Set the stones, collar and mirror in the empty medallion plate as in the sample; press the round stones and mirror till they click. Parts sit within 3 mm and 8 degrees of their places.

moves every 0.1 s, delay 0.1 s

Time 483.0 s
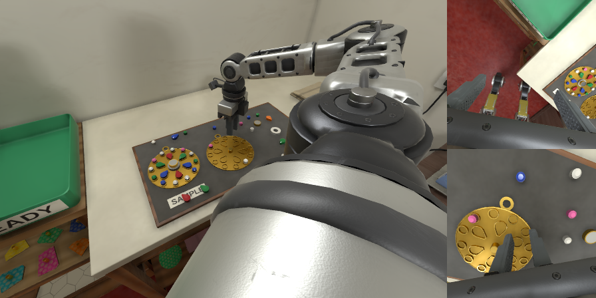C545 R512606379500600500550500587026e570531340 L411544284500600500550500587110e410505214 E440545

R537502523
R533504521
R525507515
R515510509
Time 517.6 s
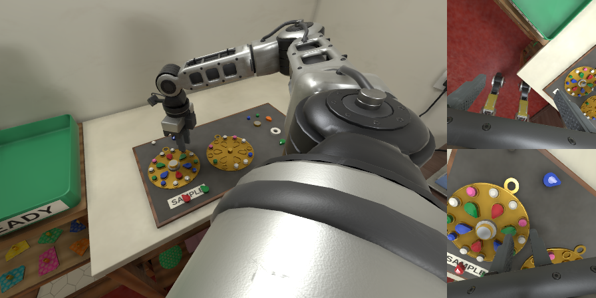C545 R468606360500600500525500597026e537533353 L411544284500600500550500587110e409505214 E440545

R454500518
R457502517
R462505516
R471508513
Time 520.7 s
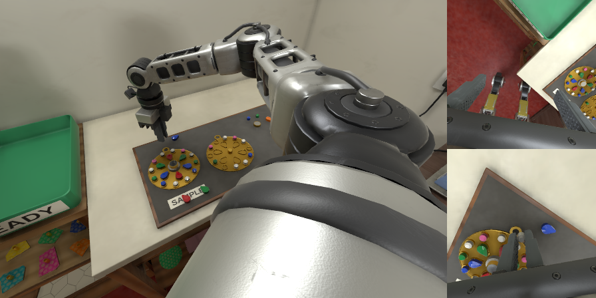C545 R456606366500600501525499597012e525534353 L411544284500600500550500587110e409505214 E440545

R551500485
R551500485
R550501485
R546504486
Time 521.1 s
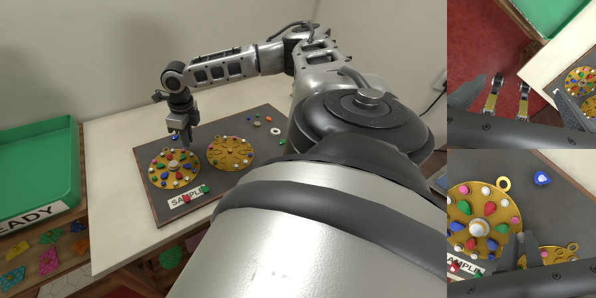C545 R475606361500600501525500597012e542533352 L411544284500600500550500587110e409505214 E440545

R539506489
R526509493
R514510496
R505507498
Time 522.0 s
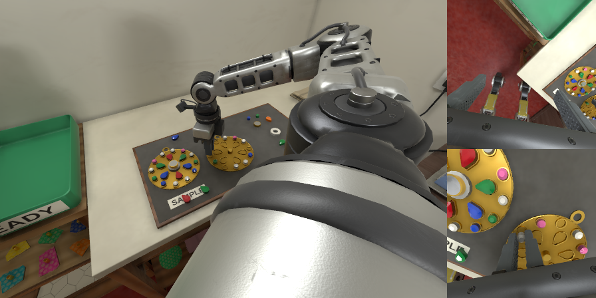C545 R490610356500600500525500597012e558533347 L411544284500600500550500587110e409505214 E440545

R500510501
R500505500
R500504500
R500504500
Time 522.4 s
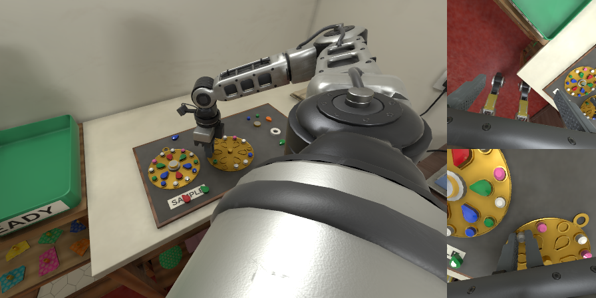C545 R490613357500600500525500597012e557533347 L411544284500600500550500587110e409505214 E440545

hold
hold
R500503500499500500510
R500503500499500500509
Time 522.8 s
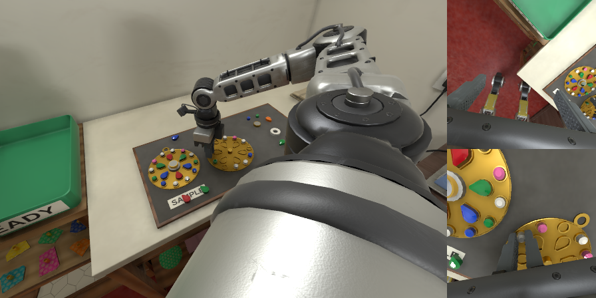C545 R490614357500600500525500597022e557533347 L411544284500600500550500587110e409505214 E440545

R500500500500500500500
R500492500
R502484502500500500505
R509481511
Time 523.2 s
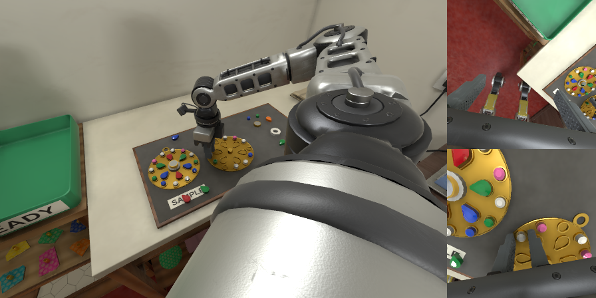C545 R490612357500600500525500597021e557533347 L411544284500600500550500587110e409505214 E440545

R518484523
R527491532
R531497537e516501490
R533500539e513502492
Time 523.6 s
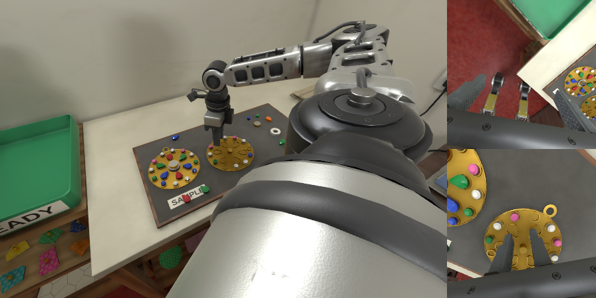C545 R500606369500600500525500597026e565531343 L411544284500600500550500587110e409505214 E440545

R532500540e509501494
R533499540e505499496
R533500539e502500498
R533500539e499500500
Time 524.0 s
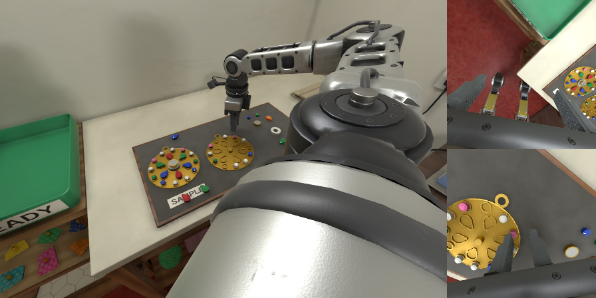C545 R514606386500600499525501597026e567531342 L412543284500600500550500587110e410505214 E440545

R532500540e495501502
R532500540501500500500
R532501539
R529504535
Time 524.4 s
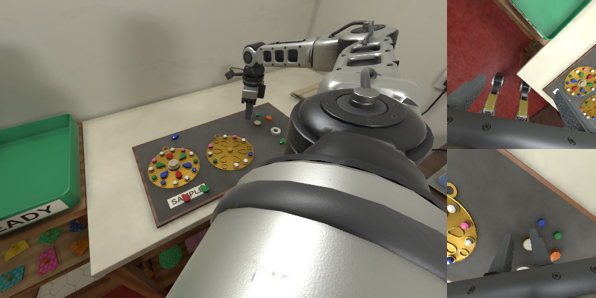C545 R528606403500600500525501597026e564532343 L412543284500600500550500587110e410505214 E440545

R525507530
R517510520
R509511511
R504507505
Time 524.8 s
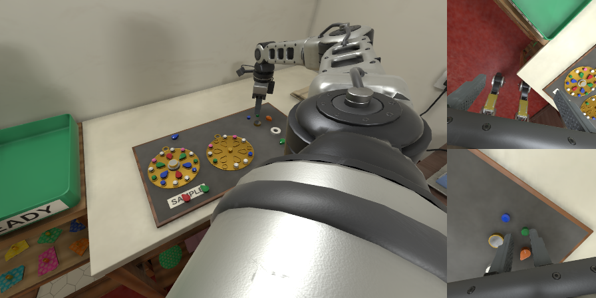C545 R536609412500600500525500597026e558533347 L411543284500600500550500587110e410505214 E440545

hold
hold
hold
R500506500
R500511499
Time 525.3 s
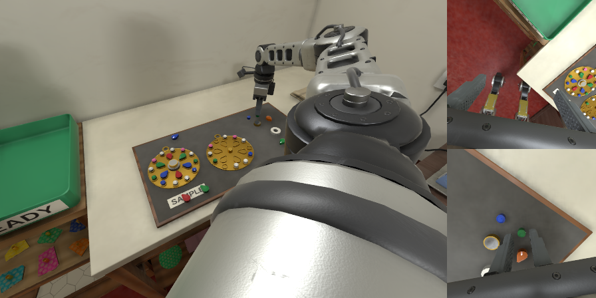C545 R536610412500600500525500597026e557533347 L411543284500600500550500587110e410505214 E440545

R500511500
R500506500
R500503500
hold
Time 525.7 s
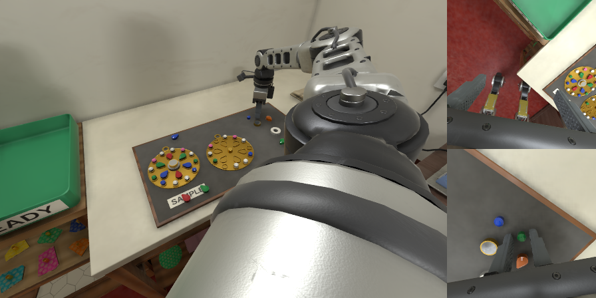C545 R536614412500600500525500597026e556534347 L411543284500600500550500587110e410505214 E440545

hold
R499500500500500500474
hold
hold
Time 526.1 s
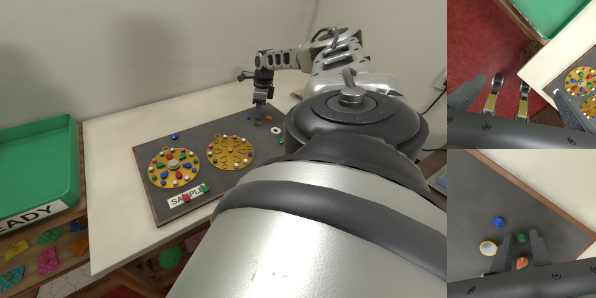C545 R536614412500600500525500597012e556534347 L411543284500600500550500587110e410505214 E440545

hold
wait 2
R500491500
R500483498
R497479486
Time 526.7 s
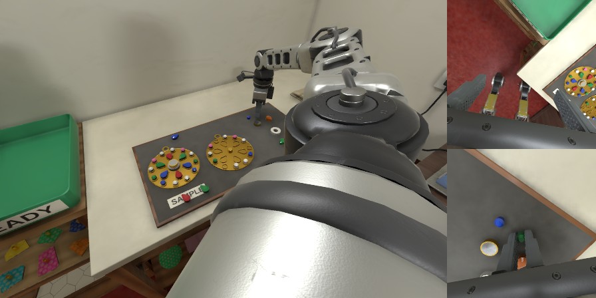C545 R536613412500600500525500597012e556534347 L411543284500600500550500587110e410505214 E440545

R493480472
R489487461
R487495455
R487500452
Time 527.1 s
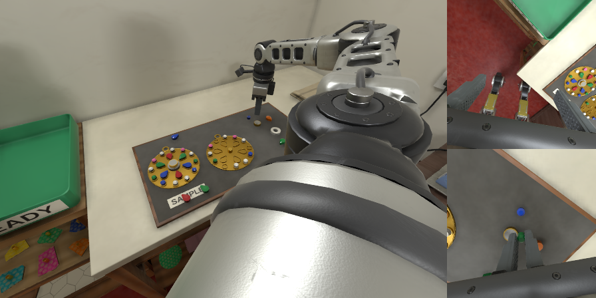C545 R532605400500600501525499597012e571530339 L411543284500600500550500587110e410505214 E440545

R486500451
R486501450e520497483
R486501451e515500486
R488503456
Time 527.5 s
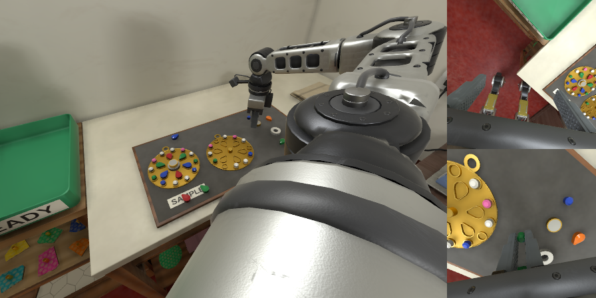C545 R527605379500600501526499597012e579529332 L411543284500600500550500587110e410505214 E440545

R490506463
R493510475
R496511486
hold
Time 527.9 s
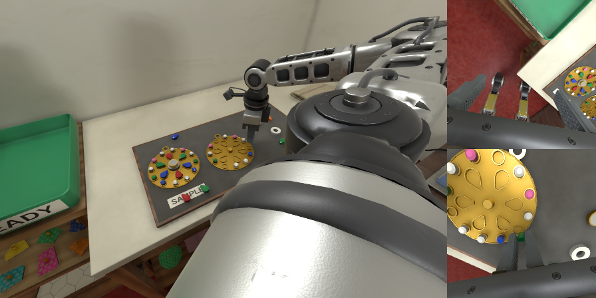C545 R523608365500600500526500597012e581527331 L411543284500600500550500587110e410505214 E440545

R500502499
hold
hold
R500506501
R500511501
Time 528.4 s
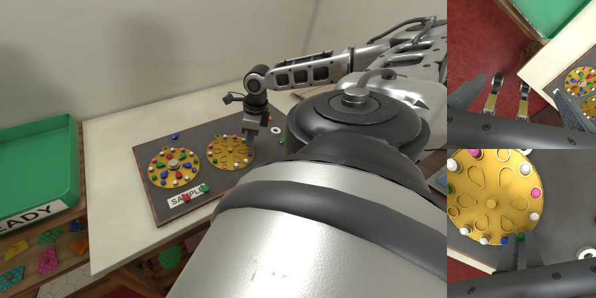C545 R523609365500600500525500597012e580528331 L412543284500600500550500587110e410505214 E440545

R500510501
R500506500
R501504500
R501504500
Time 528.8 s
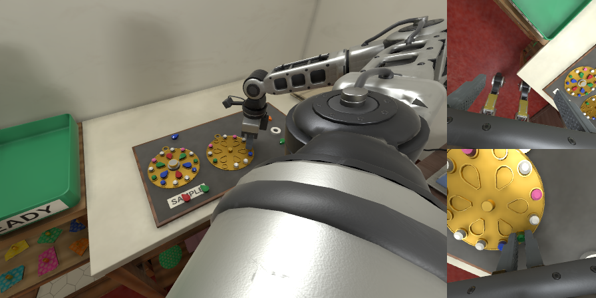C545 R523613365500600500525500597012e579528332 L411543284500600500550500587110e410505214 E440545

R500503500
hold
hold
R500502500500500500510
R500502500500500500509
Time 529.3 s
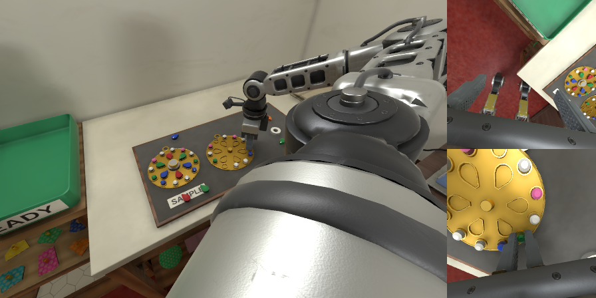C545 R523613365500600500525500597012e579528332 L411543284500600500550500587110e410505214 E440545

hold
hold
R500497500
R500489500
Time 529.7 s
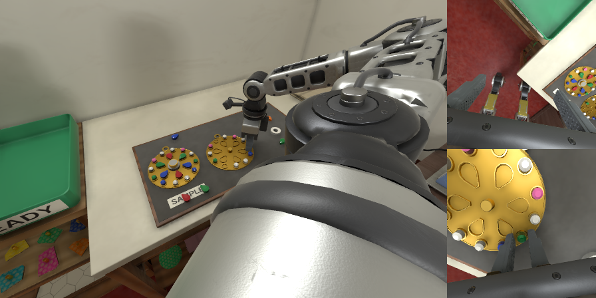C545 R523613365500600500525500597021e579528332 L411543284500600500550500587110e410505214 E440545

R501483509500500500505
R502482524
R503488539
R503495550
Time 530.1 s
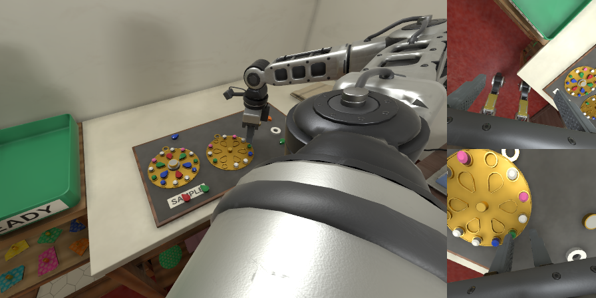C545 R524606374500600500525500597026e578528333 L411543284500600500550500587110e410505214 E440545

R504499555
R504500556
R504501553
R504504547
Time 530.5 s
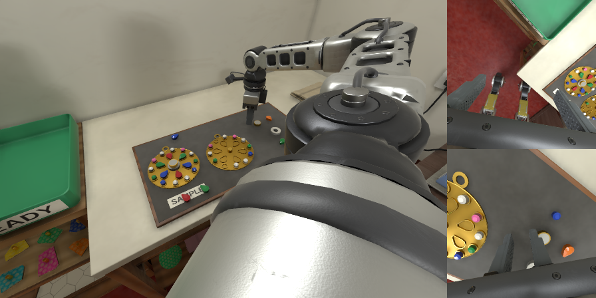C545 R525606394500600499525501597026e570530340 L412543284500600500550500587110e410505214 E440545

R503507536
R502510522
R502510510
R501505503
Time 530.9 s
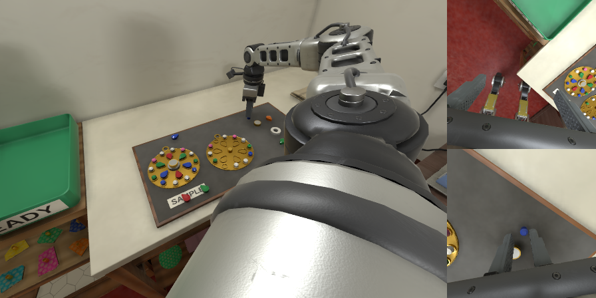C545 R526610408500600500525500597026e558533347 L411543284500600500550500587110e410505214 E440545

hold
hold
R500506501
R501511501
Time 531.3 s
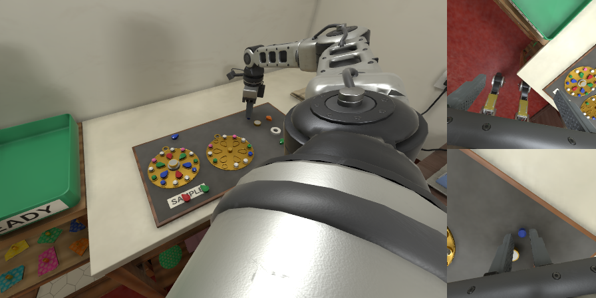C545 R526611408500600500525500597026e557533347 L411543284500600500550500587110e410505214 E440545

R500510500
R500506500
R500503500
hold
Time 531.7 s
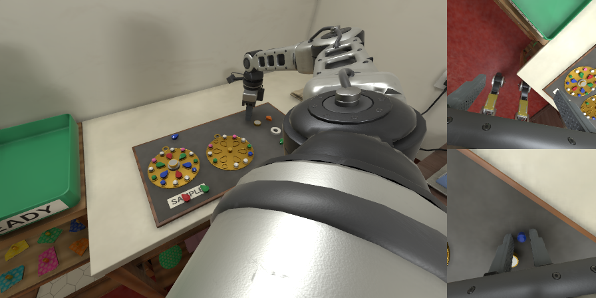C545 R526614408500600500525500597026e556534347 L411543284500600500550500587110e410505214 E440545

hold
R500500500500500500474
hold
hold
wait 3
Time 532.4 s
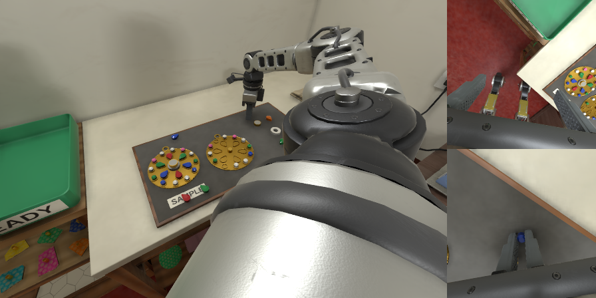C545 R526614408500600500525500597012e556534347 L411543284500600500550500587110e410505214 E440545

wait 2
R500492500
R499483498
R495478487
R490478474
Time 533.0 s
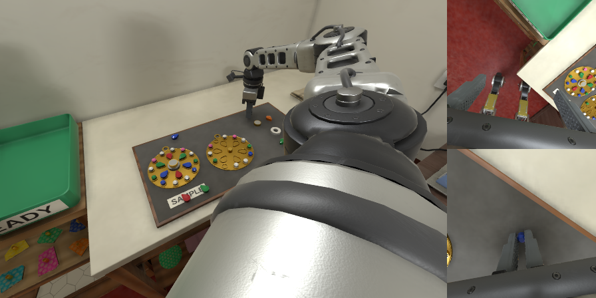C545 R526611408500600500525500597012e558533347 L411543284500600500550500587110e410505214 E440545

R486486463
R484495457
R483500455e518500488 Le500499500
R482500455
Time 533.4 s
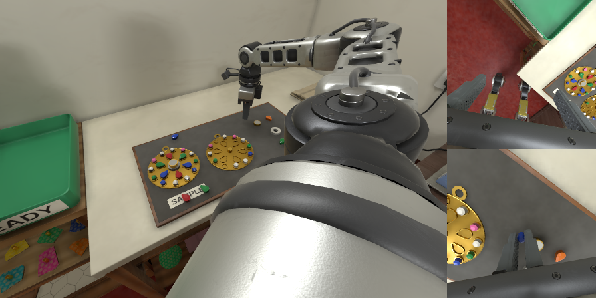C545 R520605391500600501525499597012e569530340 L411543284500600500550500587110e410505214 E440545

R481500454
R483501454
R482500454
R482500455
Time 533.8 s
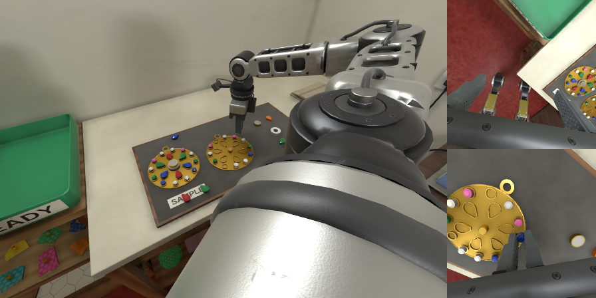C545 R513605372500600501525499597012e573530337 L412543284500600500550500587110e410505214 E440545

R482500455
R483501456
R484504459
R487507465
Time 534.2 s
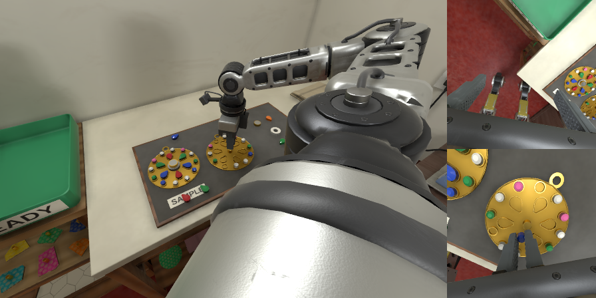C545 R505605353500600501525499597012e572529338 L411543284500600500550500587110e410505214 E440545

R492510477
R495510488
R498507495
hold
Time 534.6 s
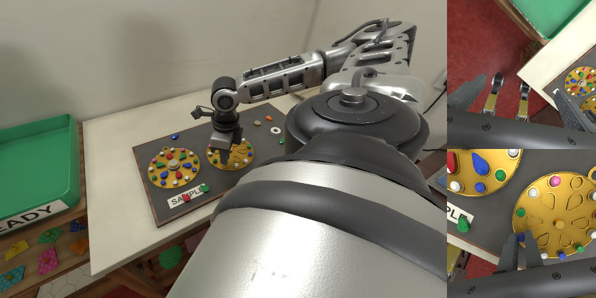C545 R502608345500600500526500597012e570530340 L411543284500600500550500587110e410505214 E440545

hold
hold
R500505501
R500510501
R500510500
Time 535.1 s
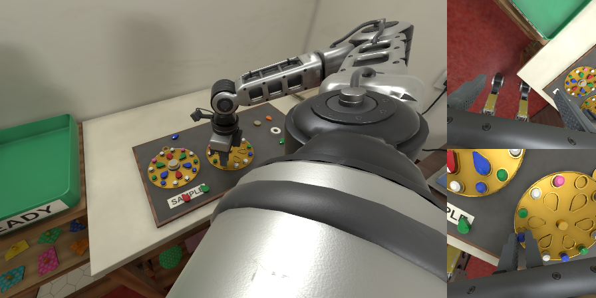C545 R502610344500600500525500597012e569530341 L411543284500600500550500587110e410505214 E440545

R500506500
R500503500
R500503500
hold
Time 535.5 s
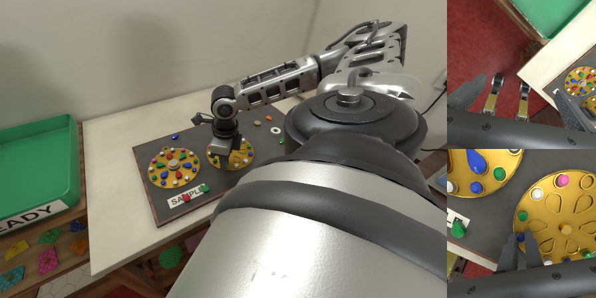C545 R502613344500600500525500597012e568530341 L411543284500600500550500587110e410505214 E440545

hold
R500503500500500500510
R500503500500500500509
hold
hold
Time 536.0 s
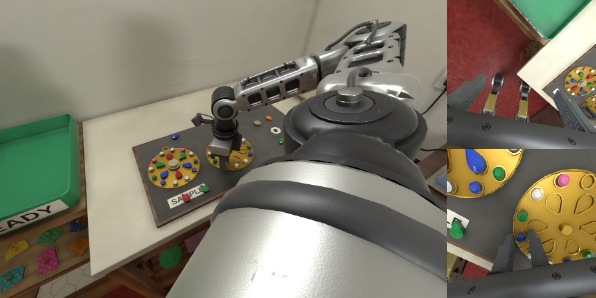C545 R502613345500600500526500597021e568530341 L411543284500600500550500587110e410505214 E440545

R500498499
R500492499
R502484501500500500505
R514481507e519498487
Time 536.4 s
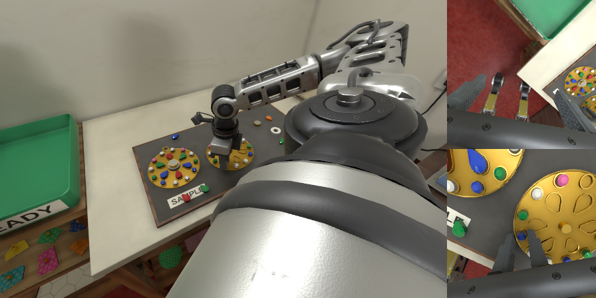C545 R502611344500600500525500597021e569530341 L411543284500600500550500587110e410505214 E440545

R529484513e530498477
R541491518
R547497521
R550500523
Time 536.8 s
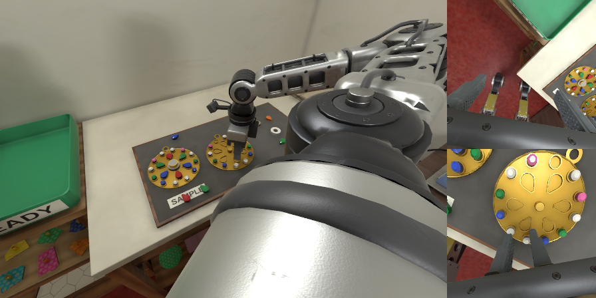C545 R518606351500600500525500597026e582528329 L412543284500600500550500587110e410505214 E440545

R550500522
R550500522500500500500e519496473
R550500523e515497477
R550500523e511498481
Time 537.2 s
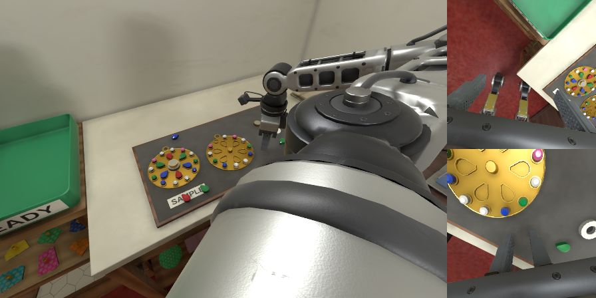C545 R539606361500600500526500597026e591526317 L412544284500600500550500587110e410505214 E440545

R550500522e508499485
R549500522e507502487
R548500522
R545504520
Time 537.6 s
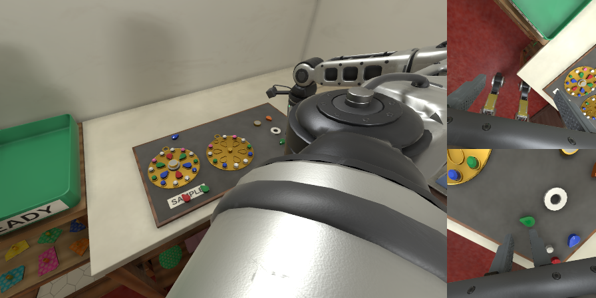C545 R560606371499600500526500597026e594526312 L411543284500600500550500587110e410505214 E440545

R538508517
R525510512
R513510506
R505507502
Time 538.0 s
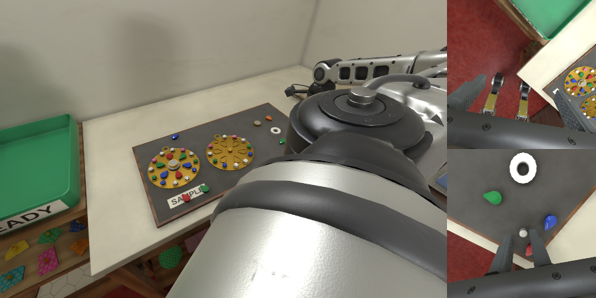C545 R572609376500600500525500597026e593527313 L411543284500600500550500587110e410505214 E440545

hold
hold
hold
R500505500
R500510499
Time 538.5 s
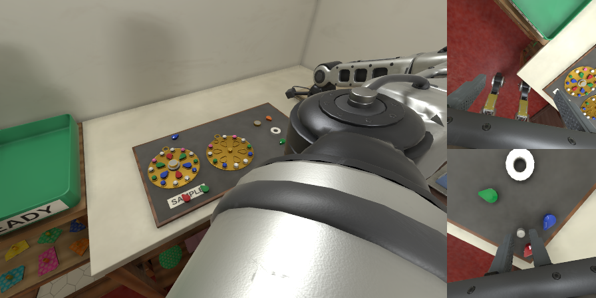C545 R572611376500600500525500597026e593527313 L411544284500600500550500587110e410505214 E440545

R499510499
R499506500
hold
R500501500
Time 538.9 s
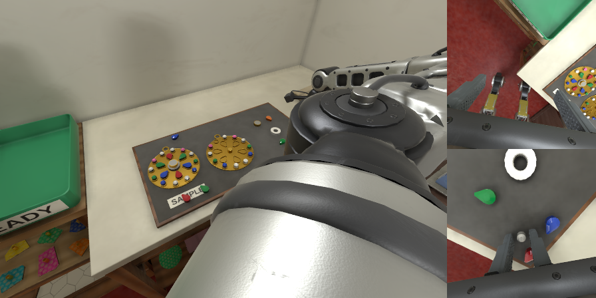C545 R572614376500600500526500597026e593528314 L411544284500600500550500587110e410505214 E440545

R500500500500500500474
hold
hold
hold
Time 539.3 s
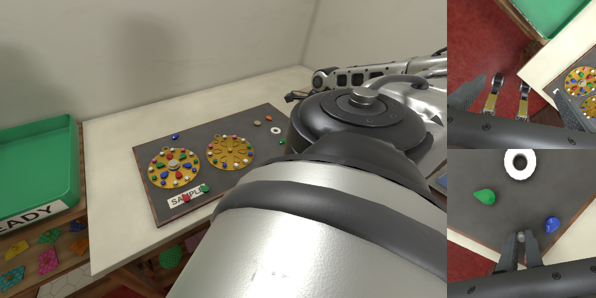C545 R572614376500600500526500597012e593528314 L411544284500600500550500587110e410505214 E440545

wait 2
R500492500
R497484500
R484478499
R469477498e498495503
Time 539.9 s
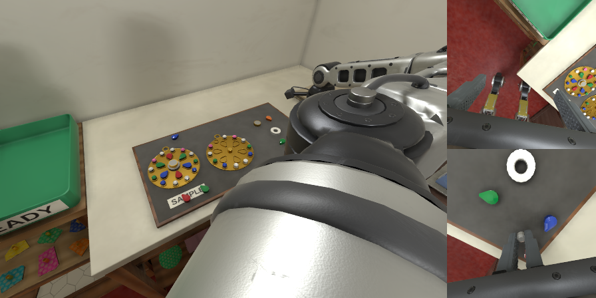C545 R571609376500600500526500597012e593527313 L411544284500600500550500587110e410505214 E440545

R456485498e494499511
R448495499e490501518
R445500499e485503525
R445501498e483505526
